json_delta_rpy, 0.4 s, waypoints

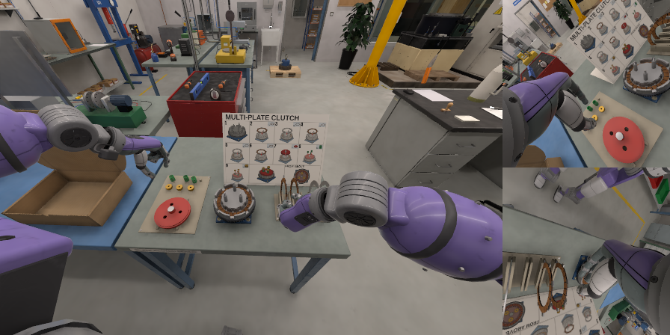R 366 -22 1032, 79 28 -55, -61 49 -63, 14, tips 14 23 125, 24 53 125, 6 52 125, -10 43 56. L 368 381 1072, 0 0 -100, -98 22 0, 22, tips 15 -21 125, 15 -72 126, 6 -43 74, -10 -40 66. Base. Head 14 45. Camera 83 20 1437, 69 17 -70, 24 -97 0

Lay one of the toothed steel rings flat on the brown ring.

{"right": {"position": {"x": 23.3, "y": -63.7, "z": 14.8}, "rotation": {"roll": 9.3, "pitch": 16.9, "yaw": -18.5}, "thumb": {"thumb_x": 0.1, "thumb_y": 0.0, "thumb_z": 0.0}, "index": {"index_x": 0.0, "index_y": -0.2, "index_z": -0.1}, "middle": {"middle_x": 0.0, "middle_y": 0.1, "middle_z": 0.0}, "ring": {"ring_x": 0.0, "ring_y": -0.4, "ring_z": 0.0}}, "left": {"position": {"x": 0.0, "y": -0.1, "z": 0.2}, "rotation": {"roll": 0.1, "pitch": 0.0, "yaw": 0.0}, "thumb": {"thumb_x": 0.0, "thumb_y": -0.2, "thumb_z": -0.8}, "index": {"index_x": 0.3, "index_y": -0.6, "index_z": -0.5}, "middle": {"middle_x": 0.0, "middle_y": 0.0, "middle_z": 0.1}, "ring": {"ring_x": 0.0, "ring_y": 0.0, "ring_z": 0.1}}, "base": {"forward": -0.1, "left": -0.1, "turn_left": 0.0}}
